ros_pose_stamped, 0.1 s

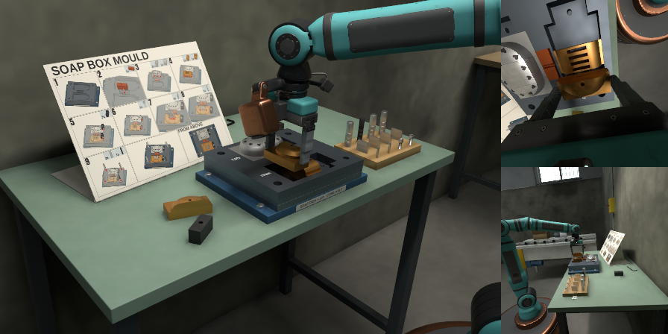R 519 187 934, 0 0 -100, -100 9 0, 92. Camera -72 929 1332, 62 -66 -42, -72 -69 3
pose: {position: {x: 0.5187, y: 0.1874, z: 0.9341}, orientation: {x: -0.674, y: 0.739, z: 0.000, w: 0.001}}
gripper: {position: 0.0918}

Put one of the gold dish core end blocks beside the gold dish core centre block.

pose: {position: {x: 0.5182, y: 0.1873, z: 0.9274}, orientation: {x: -0.674, y: 0.738, z: 0.000, w: 0.001}}
gripper: {position: 0.0817}
